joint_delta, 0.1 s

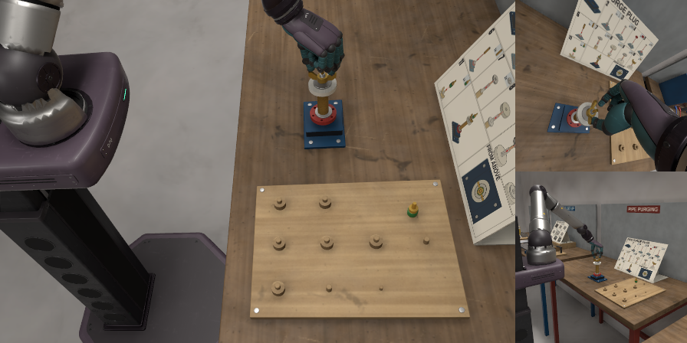R joints -69 47 -52 107 22 17 34, 528 180 1027, -2 0 -100, 94 -34 -2, 14, tips 15 26 125, 15 68 126, 7 43 74, -10 40 66, -21 39 60. Torso joints 803. Base. Camera 519 -558 1689, -13 59 -80, 99 5 -13

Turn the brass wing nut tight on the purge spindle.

R669391691543430369305501t500500500i501500500m500500500r500500500l500500501 B500500500
